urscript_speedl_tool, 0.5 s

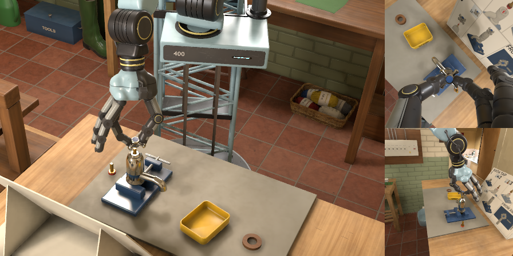R -107 951 1144, 4 94 -35, -96 -6 -28, 15, tips 0 -19 174, 30 96 176, 0 19 177, -30 96 176. Base. Camera 1144, 2 63 78, 100 -4 0

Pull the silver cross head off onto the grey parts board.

speedl(in_tool([0.003, -0.141, -0.021, 0.09, 0.01, -0.49]), a=5)
rq_move(255)
set_thumb([0.000, 0.000, 0.000])
set_index([0.000, 0.000, 0.000])
set_middle([0.000, 0.000, 0.000])
set_ring([0.000, 0.000, 0.000])
set_base([0.000, 0.000, 0.000])
